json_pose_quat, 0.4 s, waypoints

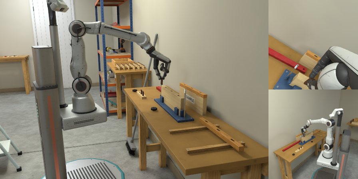R 566 -187 192, 0 0 -100, 94 -35 0, 0, tips 20 55 176, 23 79 178, 9 64 88, -14 61 80, -31 60 72. Base. Camera -338 -1493 511, 45 86 -25, 88 -47 -2
{"arm": {"position": [0.566, -0.187, 0.192], "rotation": [0.002, -0.821, -0.571, -0.002], "gripper": 0.000, "thumb": [0.020, 0.055, 0.176], "index": [0.023, 0.079, 0.178], "middle": [0.009, 0.064, 0.088], "ring": [-0.014, 0.061, 0.080], "little": [-0.031, 0.060, 0.072]}, "base": [0.000, 0.000, 0.000]}

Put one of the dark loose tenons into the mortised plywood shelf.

{"arm": {"position": [0.574, -0.205, 0.187], "rotation": [-0.025, -0.831, -0.555, -0.020], "thumb": [0.021, 0.064, 0.173], "index": [0.025, 0.070, 0.175], "middle": [0.009, 0.065, 0.089], "ring": [-0.015, 0.061, 0.079]}}
